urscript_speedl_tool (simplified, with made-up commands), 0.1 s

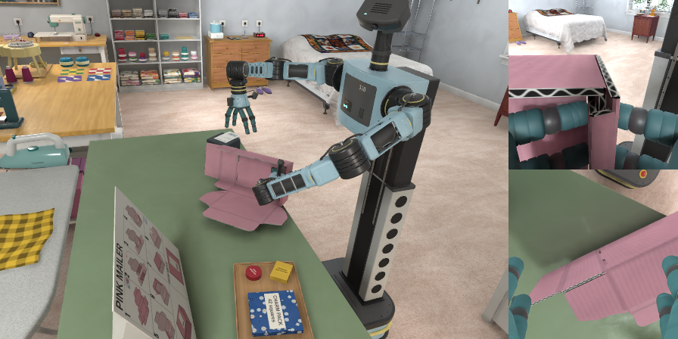R -34 558 1335, 7 99 -12, 64 -14 -75, 112, tips 19 -66 131, 19 66 132, -19 67 131, -19 -66 131. L 160 685 1181, 46 19 86, 88 0 -47, 3, tips 19 11 107, 19 -8 105, -19 -8 106, -19 11 107. Base. Camera 1655, 2 49 87, 100 -4 0

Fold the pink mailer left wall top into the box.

right: speedl(in_tool([0.053, -0.002, 0.040, -0.26, 0.01, 1.25]), a=5)
right: rq_move(0)
right: set_thumb([0.000, 0.000, 0.000])
right: set_index([0.000, 0.000, 0.000])
right: set_middle([0.000, 0.000, 0.000])
right: set_ring([0.000, 0.000, 0.000])
left: speedl(in_tool([-0.029, 0.011, -0.040, -0.52, -0.72, 0.19]), a=5)
left: rq_move(255)
left: set_thumb([0.000, 0.000, 0.000])
left: set_index([0.000, 0.000, 0.000])
left: set_middle([0.000, 0.000, 0.000])
left: set_ring([0.000, 0.000, 0.000])
set_base([0.000, 0.000, 0.00])
